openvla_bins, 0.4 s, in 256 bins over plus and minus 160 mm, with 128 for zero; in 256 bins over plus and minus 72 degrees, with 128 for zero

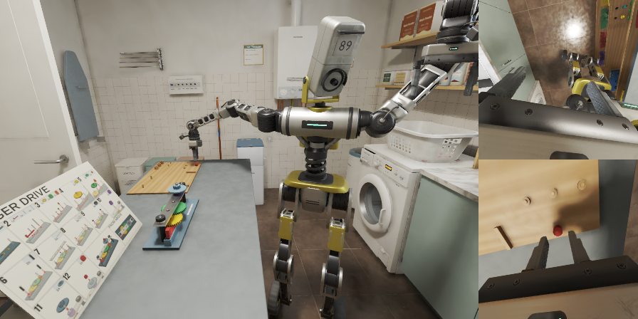R -273 -10 1463, 3 95 31, 3 -31 95, 36. L 563 -190 648, 3 95 31, -92 -10 39, 110. Base. Camera 507, -3 -95 -32

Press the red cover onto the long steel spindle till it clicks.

128 133 129 128 128 128 84 128 128 128 128 128 128 255 128 128 128
